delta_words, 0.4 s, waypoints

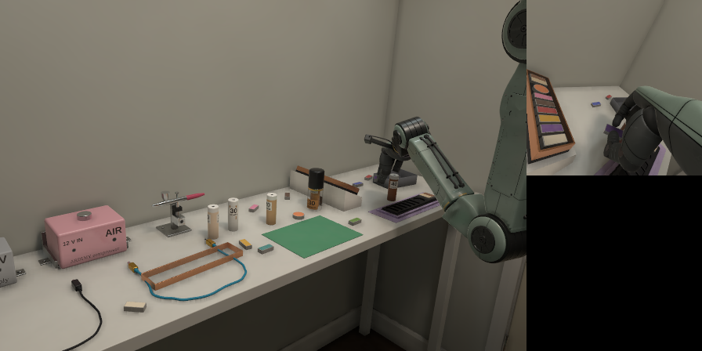R 376 416 1297, -14 95 28, 30 -23 93, 4, tips 22 39 129, 25 70 131, 8 54 76, -13 50 68. Base. Camera 1280, 1 31 95, 100 -3 0

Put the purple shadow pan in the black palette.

R right 28 down 22 near 48 tipaway 1 cw 24 tipleft 6 close 4t501506497i501494497m500500500r500502499 B500500500
